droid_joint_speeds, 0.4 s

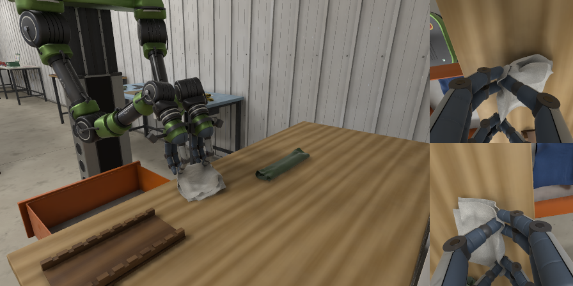R joints -16 21 101 -14 -81 -162, 627 -95 927, 5 0 -100, -99 9 -5, 0, tips 0 -8 144, 12 3 147, -12 4 146. L joints -23 26 91 -8 -75 -169, 642 -4 927, 5 -2 -100, 98 -21 5, 0, tips 0 8 144, 12 -5 147, -12 -6 146. Torso joints 598. Base. Camera 1226 -561 1279, -65 68 -34, 73 69 -1

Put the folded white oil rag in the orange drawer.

[0.01, 0.10, 0.11, 0.04, -0.16, -0.10, 1.00, 0.000, 0.000, 0.000, 0.000, 0.000, 0.000, 0.000, 0.000, 0.000, -0.01, 0.09, 0.12, -0.05, -0.18, 0.04, 1.00, 0.000, 0.000, 0.000, 0.000, 0.000, 0.000, 0.000, 0.000, 0.000, 0.000, 0.000, 0.000, 0.000]
